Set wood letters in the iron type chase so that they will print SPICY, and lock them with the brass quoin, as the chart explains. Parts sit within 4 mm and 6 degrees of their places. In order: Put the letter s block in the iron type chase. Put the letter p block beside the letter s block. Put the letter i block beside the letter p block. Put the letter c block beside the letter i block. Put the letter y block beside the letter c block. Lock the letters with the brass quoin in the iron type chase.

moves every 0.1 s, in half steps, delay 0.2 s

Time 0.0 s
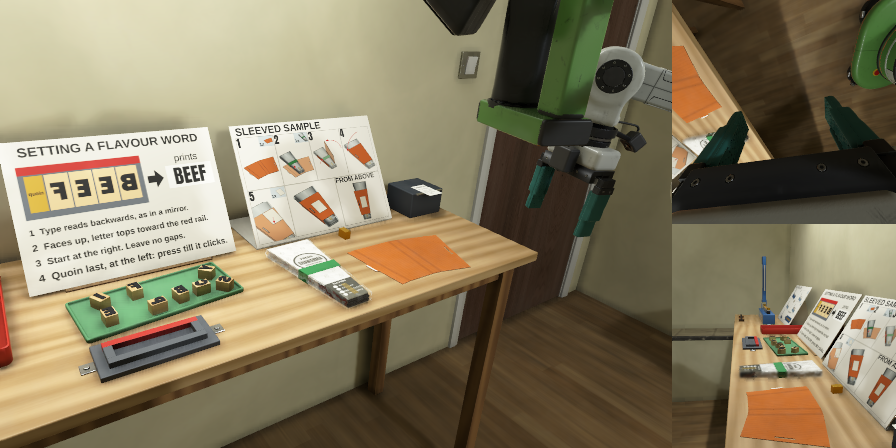C523 R593569438490599504542508409094e675530408

hold
B502500503
B506501510
B511502519
B517504528
B523505536
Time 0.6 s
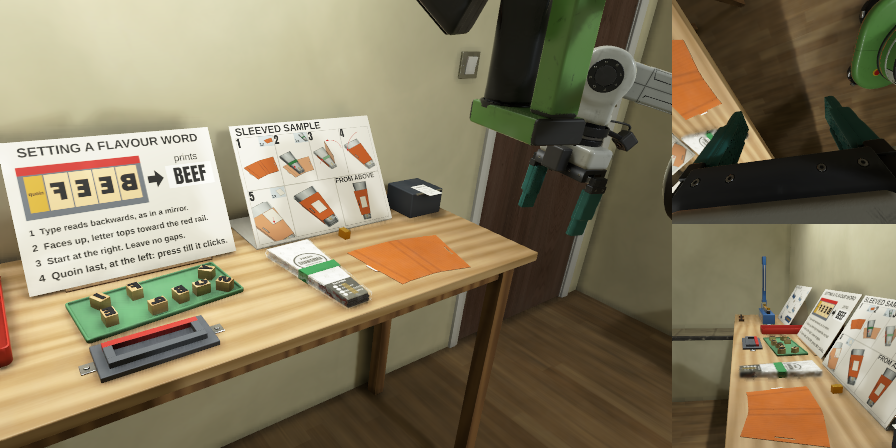C523 R587569439489599503545508411094e669530412

B527506544
B531507552
B535507558
B537508561
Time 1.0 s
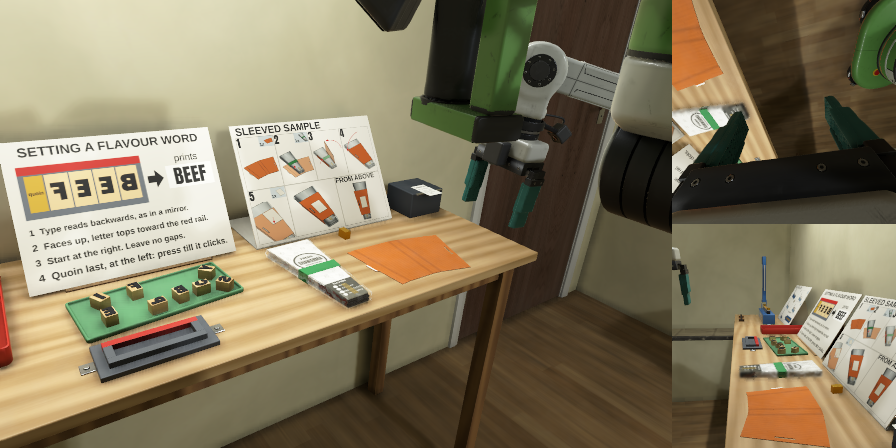C523 R559569443489599502556508418094e644530428

B539509564
B540509566
B540509565
B539509563
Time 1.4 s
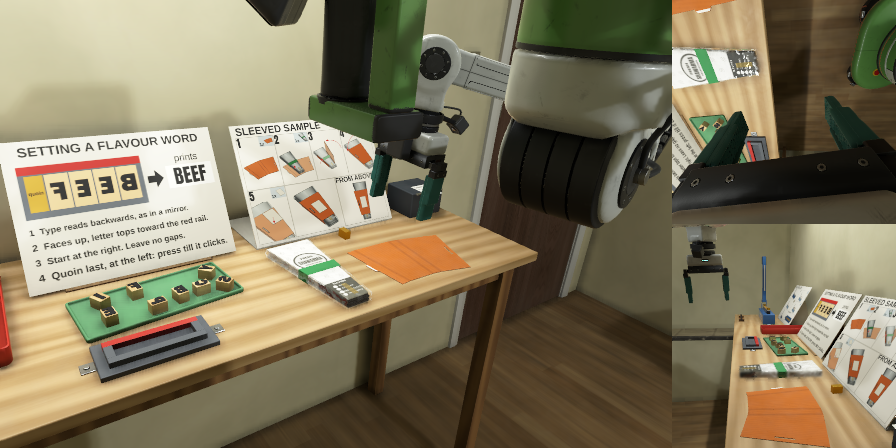C523 R519569443489599500571508430094e605530444

B536509561
B534508556
B530506549
B526505543
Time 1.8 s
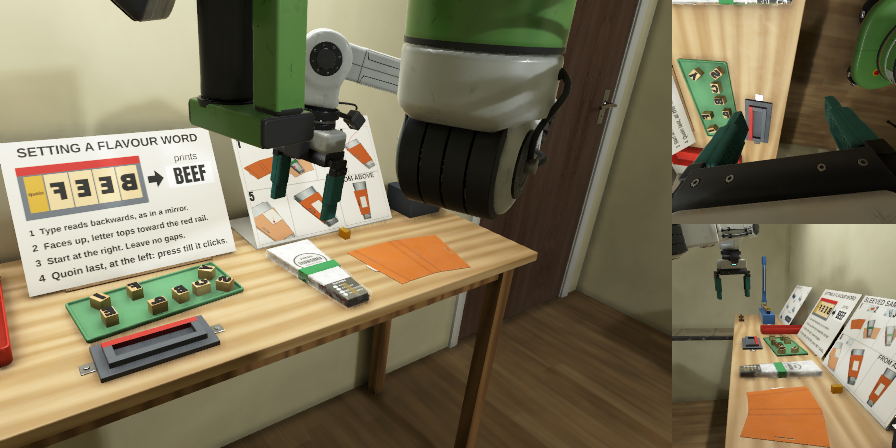C523 R481569434489599498583508445094e566530452

R502498498 B521504535
B516503525
B510502516
hold
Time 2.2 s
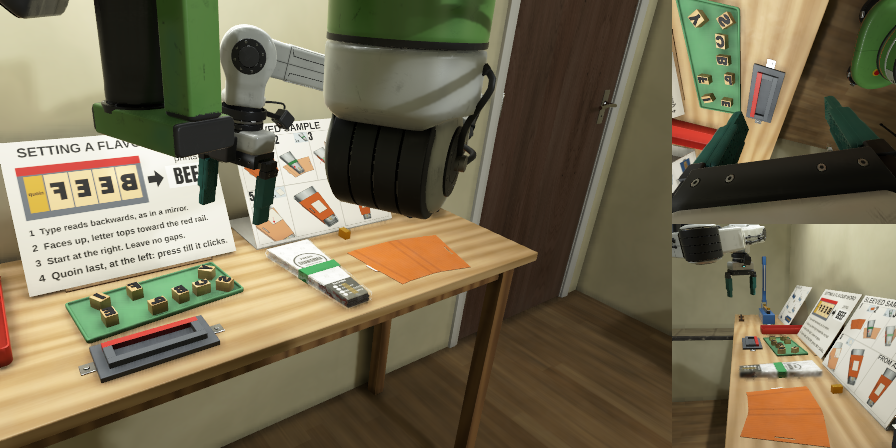C523 R460569427490599497588508454094e543530453

hold
hold
hold
hold
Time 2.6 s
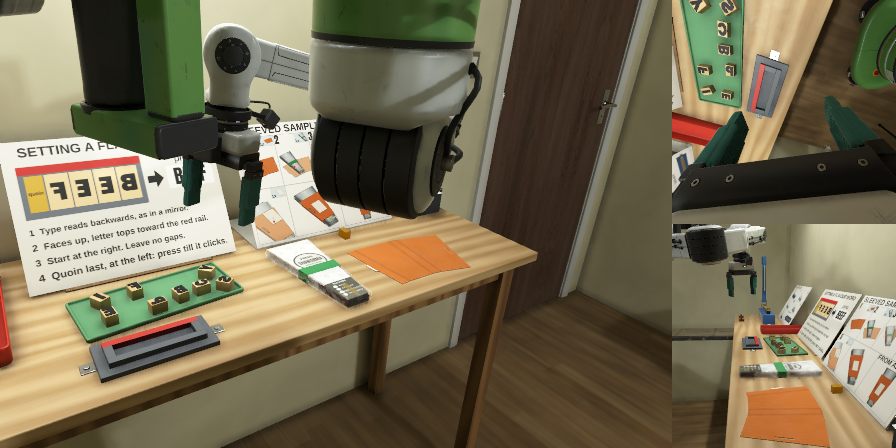C523 R458569426490599496589508455094e540530453

R498512516504498497460
R496526534511494493460
R491544553517492490460
R490558567522490487500
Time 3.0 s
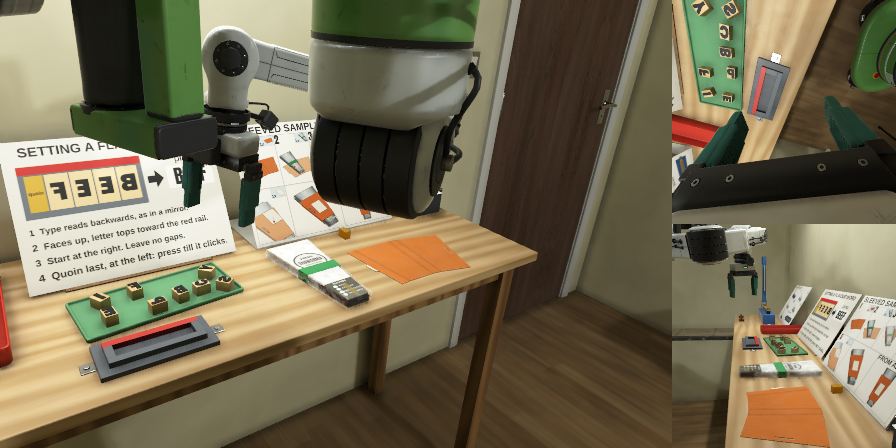C523 R457572429492600500590507457093e539530453

R486566579526488485460
R486570583528488485465
R486574583528488487500
R486576581528488487500
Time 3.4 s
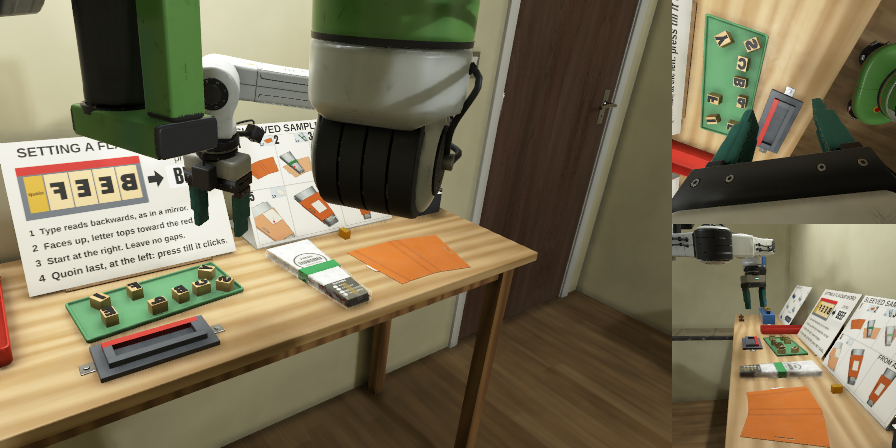C523 R455585445502599517594504465057e534530455

R486576579528488487500
R485576575528488489500
R488576569525490491500
R489572561521492492500
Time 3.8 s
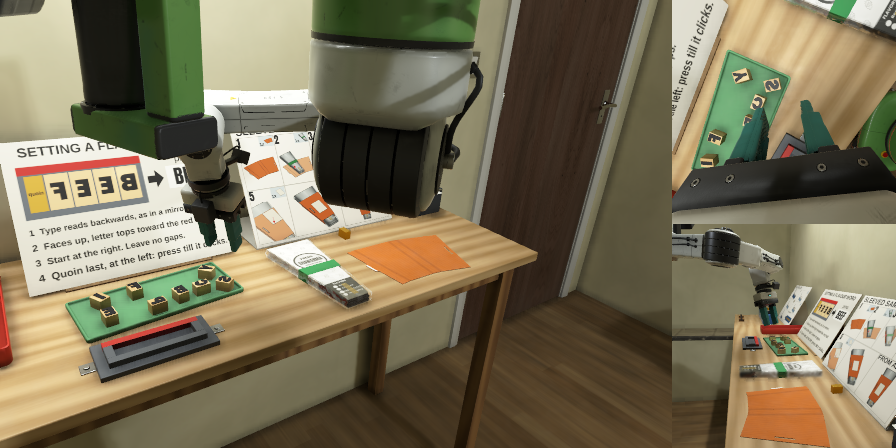C523 R452602462509593536597501474040e527533456

R491558541515494496500
R495540522508496499500
R497522506504498500500
R500506502
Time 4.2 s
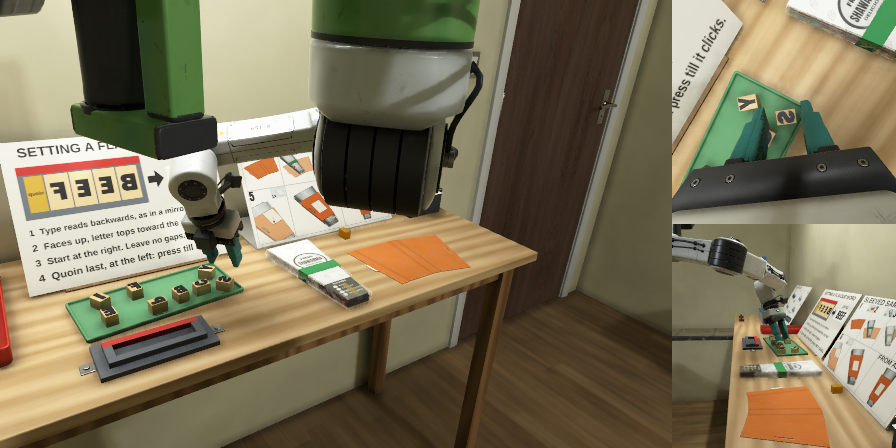C523 R450614471510588546598500478040e522537456

hold
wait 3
R498498498
hold
hold
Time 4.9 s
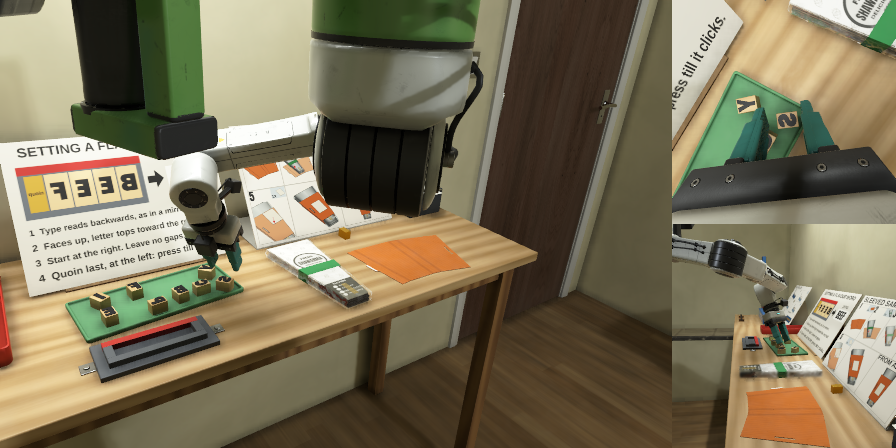C523 R450615471510588547598500479040e522538456

R500500500
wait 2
R502516498500504500500
R504532498502506500500
R504538498
